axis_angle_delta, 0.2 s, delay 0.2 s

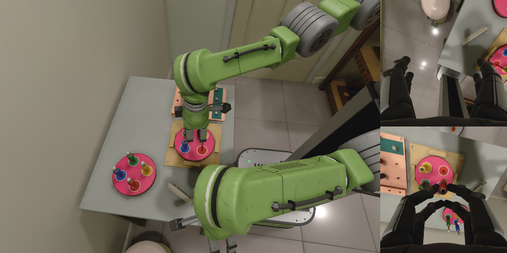R 490 92 152, 0 0 -100, -19 98 0, 11, tips 18 -14 146, 18 14 146, -18 6 143, -18 -6 143. L 426 331 164, -1 0 -100, 37 -93 0, 126, tips 18 74 147, 18 -74 147, -18 -74 147, -18 74 147. Base. Camera 468 393 696, 6 -51 -86, -99 -11 -1

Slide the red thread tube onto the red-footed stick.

right position: -1.1 -0.2 -2.1; rotation: -0.87 0.50 0.00 0.7; gripper: 0.0; thumb: 0.0 1.1 -0.5; index: 0.0 -1.5 -0.6; middle: 0.0 -0.8 -0.4; ring: 0.0 0.8 -0.4
left position: 0.0 0.0 0.0
base: 0.0 0.0 0.0
